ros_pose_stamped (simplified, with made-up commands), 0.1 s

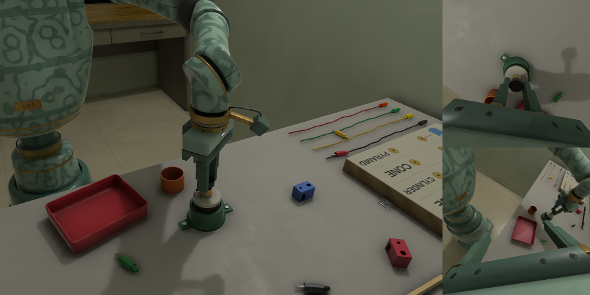R 435 -83 294, -19 72 -66, 72 56 40, 110. L 599 255 97, -1 -1 -100, 57 -82 0, 27. Base. Camera 1016 7 484, -70 46 -54, 52 85 5
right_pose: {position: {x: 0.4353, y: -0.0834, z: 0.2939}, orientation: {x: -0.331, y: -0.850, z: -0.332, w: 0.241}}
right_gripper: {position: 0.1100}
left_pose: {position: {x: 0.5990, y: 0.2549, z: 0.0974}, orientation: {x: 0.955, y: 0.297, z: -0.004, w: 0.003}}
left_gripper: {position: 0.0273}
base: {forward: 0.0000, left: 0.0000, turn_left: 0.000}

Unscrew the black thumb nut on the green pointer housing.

right_pose: {position: {x: 0.4353, y: -0.0837, z: 0.2938}, orientation: {x: -0.331, y: -0.850, z: -0.332, w: 0.241}}
left_pose: {position: {x: 0.6001, y: 0.2557, z: 0.0997}, orientation: {x: 0.888, y: 0.460, z: 0.000, w: -0.004}}
left_gripper: {position: 0.0000}
base: {forward: -0.0001, left: -0.0001, turn_left: 0.000}
